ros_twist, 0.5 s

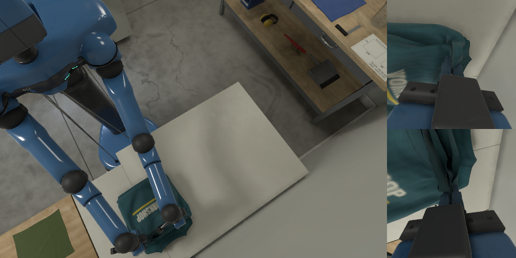R 781 -76 102, 22 0 -98, 98 0 22, 9. L 781 130 100, 22 0 -98, 98 0 22, 7. Base. Camera 723 244 1243, -25 16 -95, 53 85 0

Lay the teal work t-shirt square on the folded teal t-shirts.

right_twist: {linear: {x: 0.004, y: -0.001, z: -0.004}, angular: {x: 0.00, y: 0.00, z: 0.00}}
right_gripper: {position: 0.007}
left_twist: {linear: {x: 0.003, y: -0.002, z: -0.005}, angular: {x: -0.01, y: -0.01, z: 0.00}}
left_gripper: {position: 0.004}
cmd_vel: {linear: {x: 0.000, y: 0.000}, angular: {z: 0.000}}
